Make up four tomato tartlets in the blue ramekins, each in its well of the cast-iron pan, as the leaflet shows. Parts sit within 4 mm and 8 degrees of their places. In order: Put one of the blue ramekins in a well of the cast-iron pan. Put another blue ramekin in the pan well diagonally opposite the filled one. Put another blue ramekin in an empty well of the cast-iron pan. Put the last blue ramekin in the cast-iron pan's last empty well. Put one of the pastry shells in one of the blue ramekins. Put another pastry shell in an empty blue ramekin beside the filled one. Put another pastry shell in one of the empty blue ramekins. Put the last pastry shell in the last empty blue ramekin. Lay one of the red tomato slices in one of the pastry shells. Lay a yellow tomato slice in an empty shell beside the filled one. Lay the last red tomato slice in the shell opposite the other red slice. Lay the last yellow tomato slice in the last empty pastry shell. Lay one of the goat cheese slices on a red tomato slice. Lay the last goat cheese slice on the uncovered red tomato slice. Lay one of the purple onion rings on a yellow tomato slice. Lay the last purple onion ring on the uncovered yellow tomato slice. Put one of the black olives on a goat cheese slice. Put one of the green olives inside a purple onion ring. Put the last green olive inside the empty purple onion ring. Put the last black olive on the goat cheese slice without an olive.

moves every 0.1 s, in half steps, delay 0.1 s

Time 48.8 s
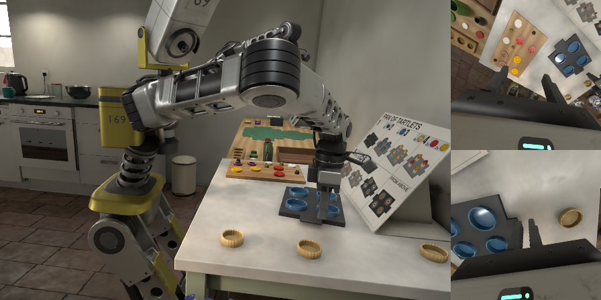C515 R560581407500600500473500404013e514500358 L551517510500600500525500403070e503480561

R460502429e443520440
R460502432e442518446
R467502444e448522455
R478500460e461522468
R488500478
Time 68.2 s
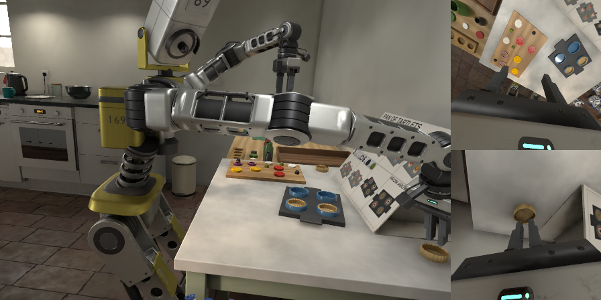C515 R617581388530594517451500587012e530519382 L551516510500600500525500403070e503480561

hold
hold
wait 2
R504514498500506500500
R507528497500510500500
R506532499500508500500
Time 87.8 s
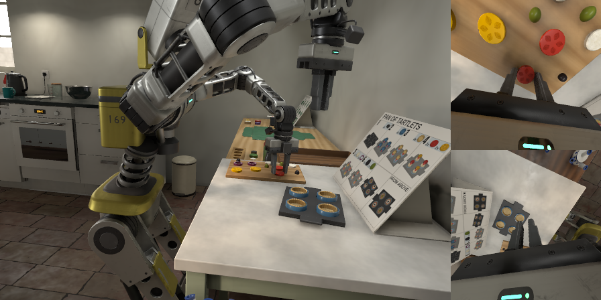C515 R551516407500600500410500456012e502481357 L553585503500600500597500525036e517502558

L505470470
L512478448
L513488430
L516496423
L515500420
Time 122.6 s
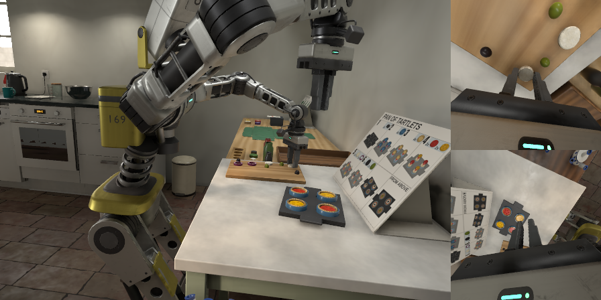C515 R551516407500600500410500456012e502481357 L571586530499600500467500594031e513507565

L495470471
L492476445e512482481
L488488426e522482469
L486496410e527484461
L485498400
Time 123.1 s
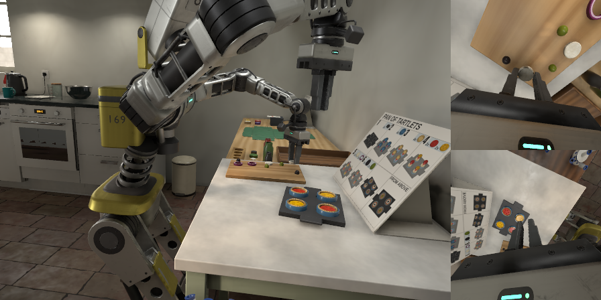C515 R551516407500600500410500456012e502481357 L569580517500600500467500594031e517503559

L485500396
L484502395
L483500397
L483500397
L485502396
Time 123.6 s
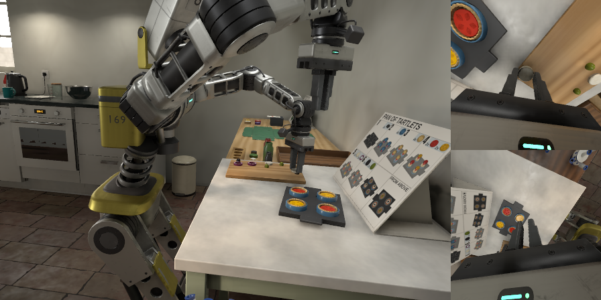C515 R551516407500600500410500456012e502481357 L564580489499600501467499594031e526502542

L484502398e524496425
L486500410498500499500
L489498424
L492500445
L494500465
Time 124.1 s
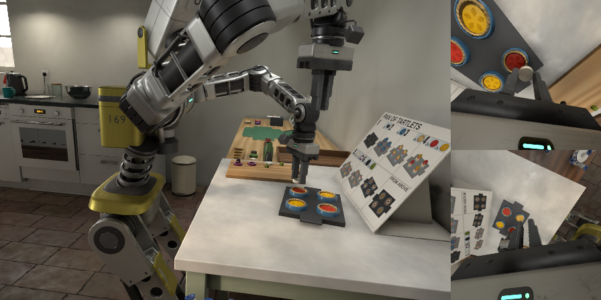C515 R551516407500600500410500456012e502481357 L561580466500600500467500594031e530502527

L496500483
L500500493
L501500498
hold
hold
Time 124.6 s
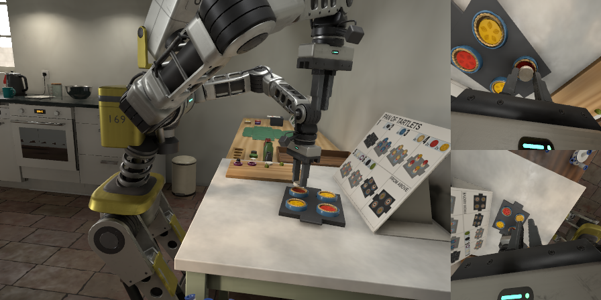C515 R551516407500600500410500456012e502481357 L560580461500600500467500594031e531502523

hold
L500500500
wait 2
L502508501
L504516500
L504518500
L504514500
L502510501
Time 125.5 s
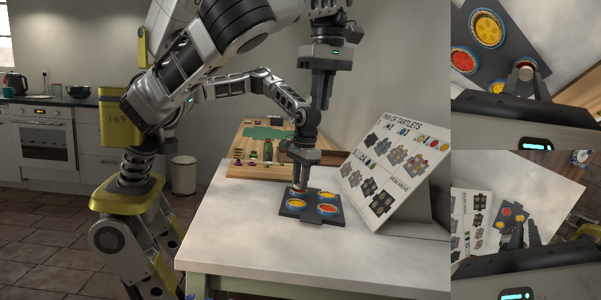C515 R551516407500600500410500456012e502481357 L561582461500600500467500594031e532504522

L500508500
hold
L500502500
hold
hold
L500500500500500500509
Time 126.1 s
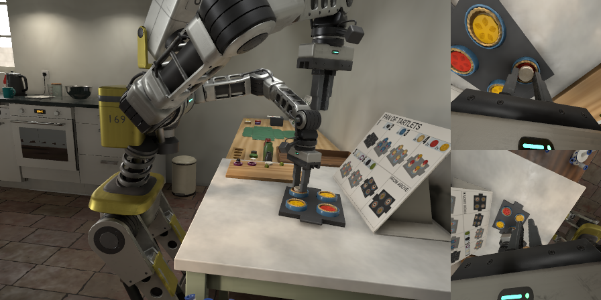C515 R551516407500600500410500456012e502481357 L561584461500600500467500594031e532505522

hold
hold
hold
L500494500
L500486500
L498480511
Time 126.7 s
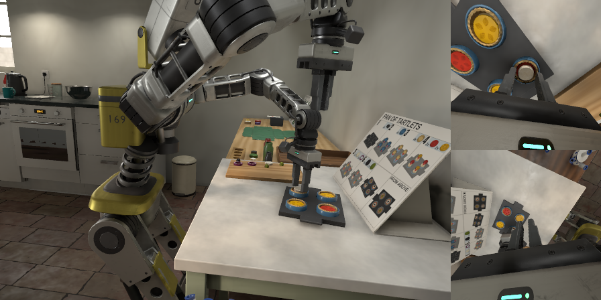C515 R551516407500600500410500456012e502481357 L561583461500600500467500594040e532504522

L496480526
L493482545500500500506
L487490565
L485496580
L485498587
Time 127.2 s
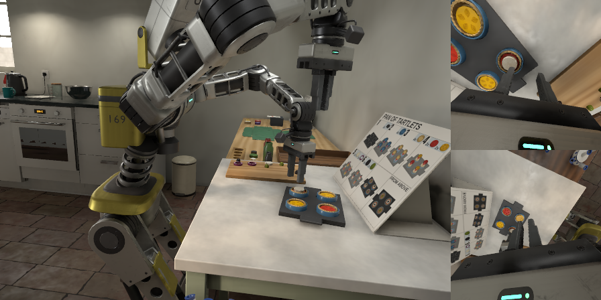C515 R551516407500600500410500456012e502481357 L559579473500600500467500594046e529501532

L487500589
L484500589e463492574
L484500589e460490567
L484500589e456500569
L484500589e453504567
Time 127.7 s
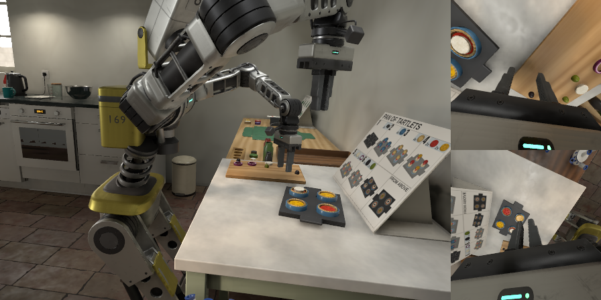C515 R551516407500600500410500456012e502481357 L554579499500600500467501594046e517499556

L485500590
L484498589
L484498589
L485500587e440528557
L485502583e442532551
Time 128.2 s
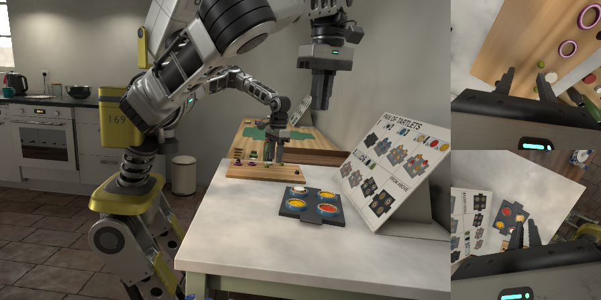C515 R551516407500600500410500456012e502481357 L550579524500600499467501594046e502503573

L488502571
L492500550
L495498530
L498500515
L498500506
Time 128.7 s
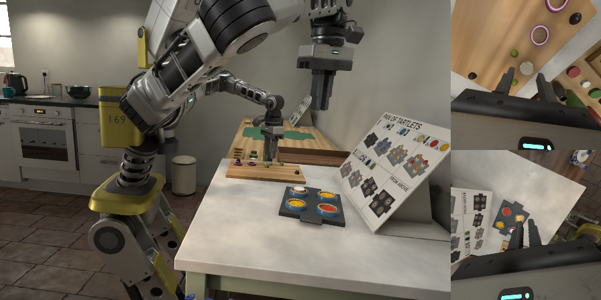C515 R551516407500600500410500456012e502481357 L548579536500600500467500594046e493507580

hold
hold
hold
L500514500
L500528500
L499532502
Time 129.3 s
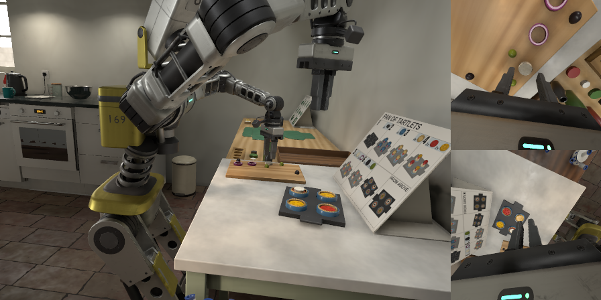C515 R551516407500600500410500456012e502481357 L548582536500600500467500594046e494508580

L500526500
L500518500
L500512500e498514503
L500508500
hold
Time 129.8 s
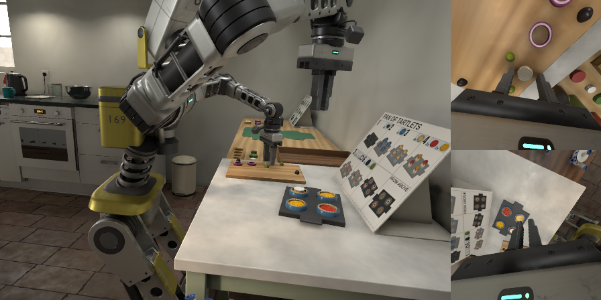C515 R551516407500600500410500456012e502481357 L548587536500600500467500594046e494510580

hold
L500500500500500500484
hold
hold
hold
